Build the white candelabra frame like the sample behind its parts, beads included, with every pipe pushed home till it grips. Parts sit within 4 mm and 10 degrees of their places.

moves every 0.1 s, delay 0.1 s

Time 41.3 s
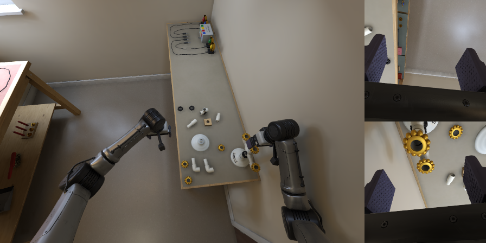C564 R595669305500600500401500490094e606651229 L474681321500600500401500490094e418634261 E494564

hold
E495490
E481465
E462431
E444398
E434379
E433379
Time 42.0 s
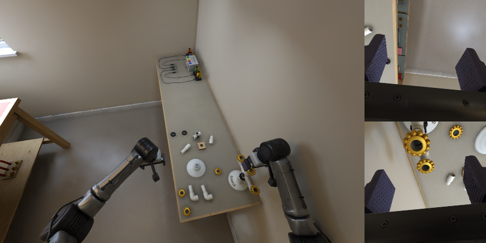C552 R586671312500600500402500478094e606653238 L464684313500600500402500478094e416637247 E487552

E443397
E462431
hold
hold
hold
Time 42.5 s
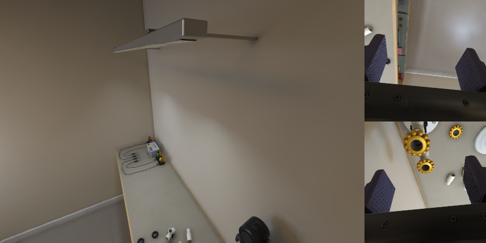C524 R563680326500600500412500453094e602662259 L445692295500600500412500453094e416646218 E472524

hold
hold
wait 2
E510513
E532540
E559576
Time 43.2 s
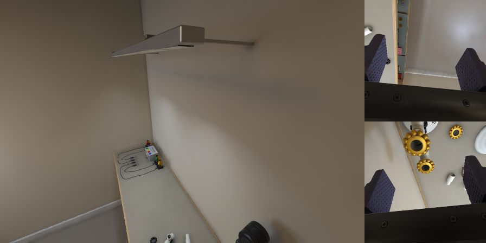C524 R564680325500600500412500453094e602662259 L445692295500600500412500453094e416646219 E472524

E584608
E599627
E601629
E588613
E563581
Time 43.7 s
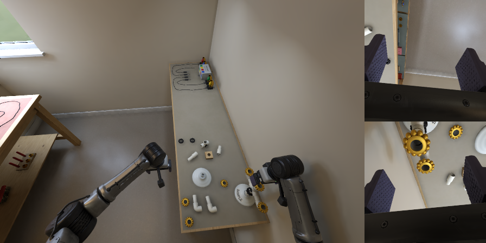C556 R599670297500600500400500496094e605652220 L479683320500600500400500496094e420636264 E498556

hold
hold
hold
hold
hold
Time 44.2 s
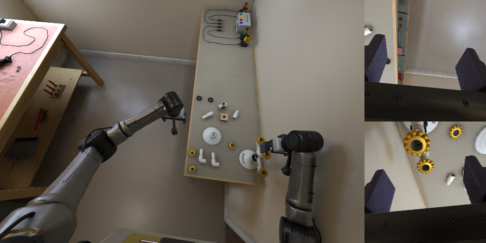C569 R608668284500600500401500513094e601650207 L493680327500600500401500513094e426634281 E507569

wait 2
R496497523514500499460e505497499 L500500500500500500460
R492494543526500499460e501500500 L500500500500500500460
R490492544527500499460 L500500500500500500460
R489493531519500500460 L498499499
R491495519512500499460 L490495492500503500500
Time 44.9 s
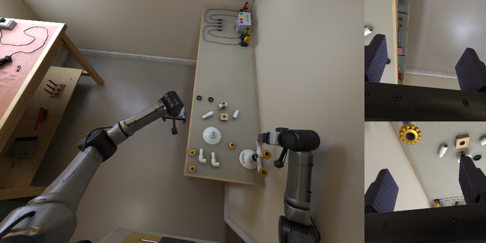C569 R604665298501596529401498512079e600650208 L493680327500600500401500513089e426634281 E507569

R491496511508500499460 L480490484500508500462
R483498500504498500468 L466484474500517500500
R473497490502495500500 L459480468500525500500
R459496481500489500500 L453477463500530500500
R448496475500483500500 L452477462499531500500
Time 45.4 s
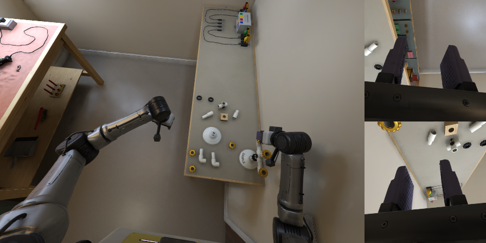C569 R595663299500592538400497507034e596652207 L479673316500600501408500539046e410632277 E507569

R442495473500478501500 L451476462499531500500
R440495471500477501500 L453476463499531501500
R441495472500477500500 L457478465499528501500
R439495471500477500500 L462481470499524500500
R439495471499476500500e488504495 L473487479500515500500
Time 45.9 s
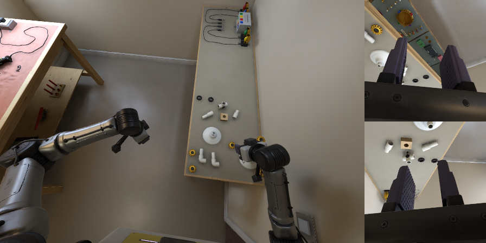C569 R565661285486592536405497470033e593653198 L455661297500600500440500580046e382619268 E507569

R440495471499476500500 L485492488500507500500
R442495472500477500500 L494497495
R443495472500479500500
R451495476500483501500
R462496482499488501500
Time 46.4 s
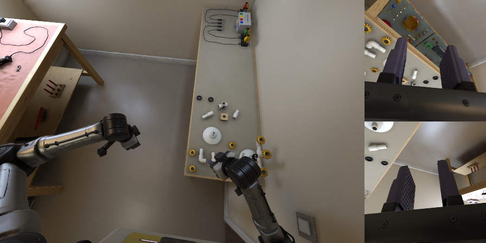C569 R535658270474593527424498435033e586656197 L449658292500600500448500585046e373612263 E507569

R479498490
R492499497500498500500
R499500500
hold
hold
hold
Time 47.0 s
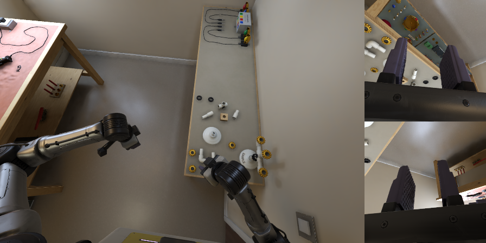C569 R527657266471592525429497429033e582657198 L449658292500600500448500585046e373613263 E507569

R500502500 L500502500
R500506500e497507499 L500506500e499504501
R500513500e497515499 L500513500e499512502
R500520500e499521500 L500520500e500519501
R501525500e501521498 L500526499e500523499
R501527500e502521497 L500527500e500524499
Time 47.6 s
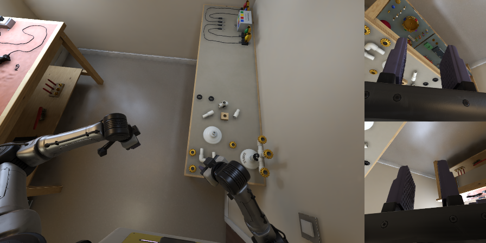C569 R527658266471592525429497430033e581657197 L449658292500600500448500585046e373612263 E507569

R500525499e501522498 L500524500e500523499
R500523500e500522500 L500523500e500523500
R500522500e500522500 L500522500e500522500
R500522500e500522501 L500522500e500522500
R500522500e500522501 L500521500e500522500
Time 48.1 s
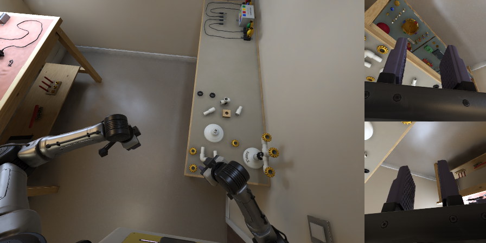C569 R528659266471592525429497430033e582657196 L449660292500600500448500585046e373613263 E507569

R500521500e499523501 L500521500e500522500
R500521500e499523501 L500521500e500522500
R500522500e499523501 L500522500e500522500
R500521500e499523502 L500521500e500522500
R500517500e498523504 L500517500e500521501
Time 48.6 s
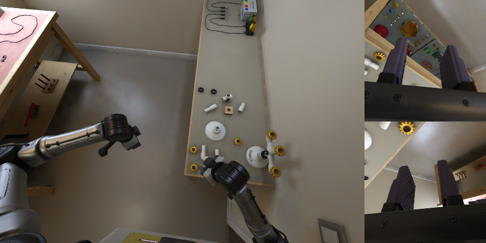C569 R528659266471592525429497430033e582657197 L450659292500600500448500585046e373612263 E507569

R500509500e498516504 L500510500e500513501
hold
hold
R500501500
hold
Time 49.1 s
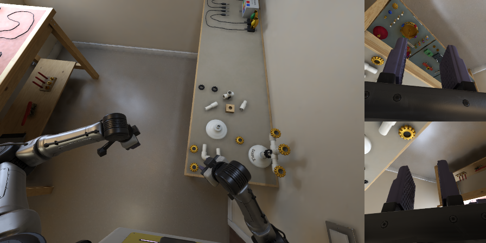C569 R528657266471592525429497430033e581657198 L449658292500600500448500585046e373612263 E507569

hold
B500500499
B502500495
B505500488
R500500501 B508500481
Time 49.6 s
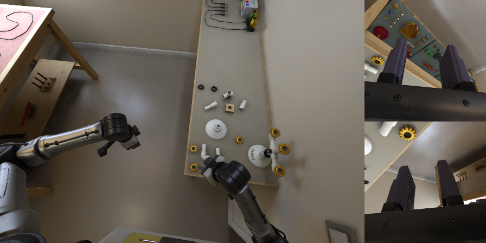C569 R528657266471592525429497430033e581657198 L449658292500600500448500585046e373612263 E507569

B510500475
B513500469
B516501462
B519502455
B521502449
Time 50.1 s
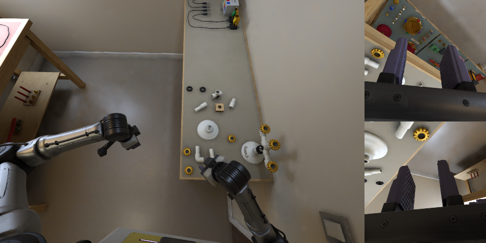C569 R528657266471592525429497430033e581657198 L450658292500600500448500585046e372612260 E507569

B524503444
B528505440
B531507435
B534509430
B536511425
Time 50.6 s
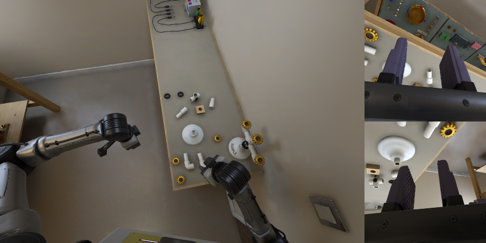C569 R527657266471592525429497430033e582657198 L449658292500600500448500585046e372612258 E507569

B538514422
B539518419
B540521416
B541523414
B540527413
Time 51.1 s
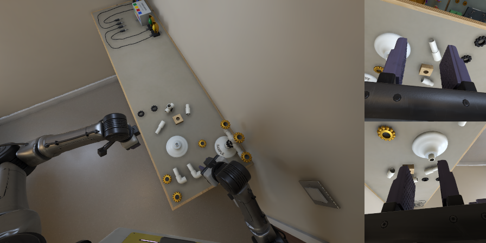C569 R527657266471592525429497430033e583657198 L449658292500600500448500585046e372612257 E507569

B539531412
B538533411
B536535410
B533538410
B530539411
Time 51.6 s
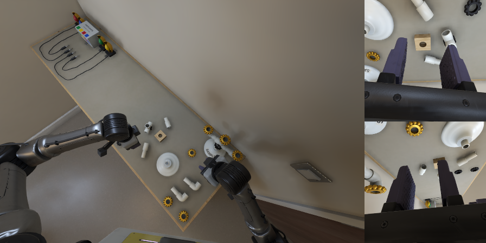C569 R528657266471592525429497430033e583657199 L450658292500600500448500585046e373612257 E507569

B527540413
B523539415
B520539418
B516538421
B513536424
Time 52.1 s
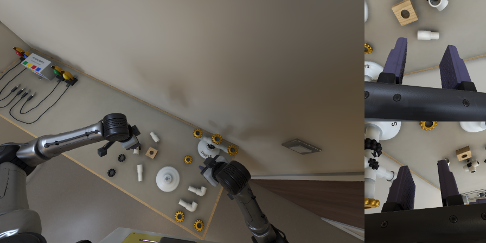C569 R528657266471592525429497430033e583657199 L450658292500600500448500585046e373612259 E507569

B510534428
B508531432
B506529436
B504526441
B502523447
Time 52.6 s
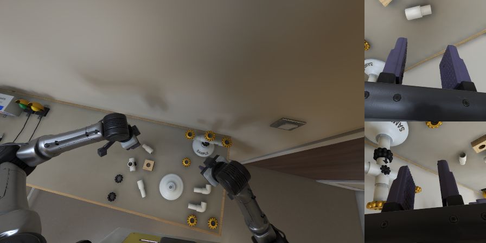C569 R528657266471592525429497430033e583657199 L450658292500600500448500585046e373612260 E507569

B501519453
B500517458
B499514465
B499511471
B500508478
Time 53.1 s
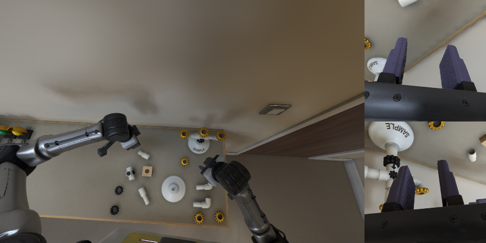C569 R527657266471592525429497430033e582657198 L449658292500600500448500585046e373612262 E507569

B500506484
B499503492
hold
hold
hold
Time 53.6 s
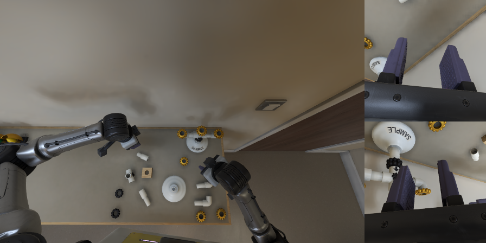C569 R528657266471592525429497430033e581657198 L450658292500600500448500585046e373612263 E507569

hold
hold
hold
R507503499500498499500 L503505488
R516508496499495498500 L506512474
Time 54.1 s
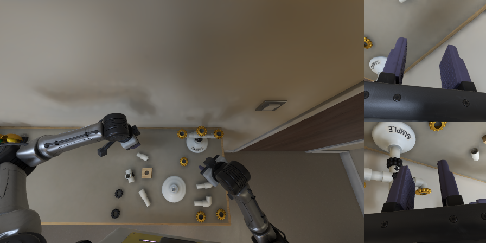C569 R528657266471592525429497429033e581657198 L450658292500600500448500585046e373612263 E507569

R534517492498487493500 L510519458
R549524489496478489500 L511522450
R558528488495472486500 L513524444500499500500
R560528487495469485500e560465495 L513524443501495500500
R560528487495469485500 L512522447504483499500
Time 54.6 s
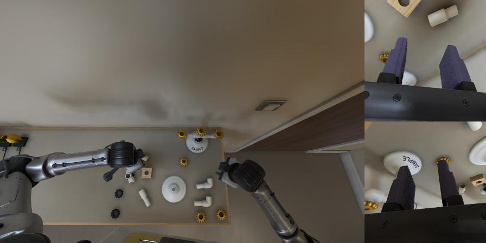C569 R549668262481598511457502410033e603648195 L455668268500600500447500585046e374619256 E507569

R558527487495470486500 L510519455508471498500
R551524490496476488500 L509516463510463498500
R540518492497483491500 L507514468511461498500
R522511495499491495500 L506513470511461497500
R508504498 L506513470511461497500
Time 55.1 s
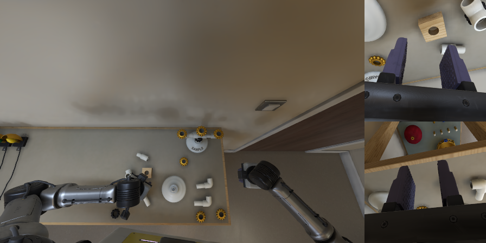C569 R575680256499600500498500400033e626631193 L460677248499599516410492543046e378633236 E507569

R501501500 L506513471511461498500e516519455
R500500501500500500500 L505513472511461498500e518517456
L505514473511461498500e518513454
L504515473510462498500e519510453
L503515476509467498500e517506460
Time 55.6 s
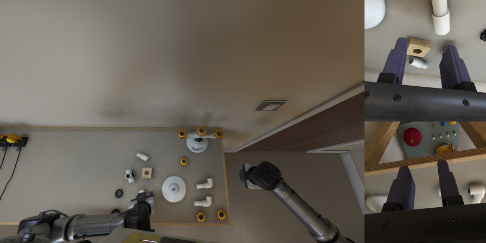C569 R575680256500600500500500400033e627629193 L463684233486595529404494473046e387643212 E507569

L502516481507474498500
L501513489505484499500
L500509496502493500500
hold
hold
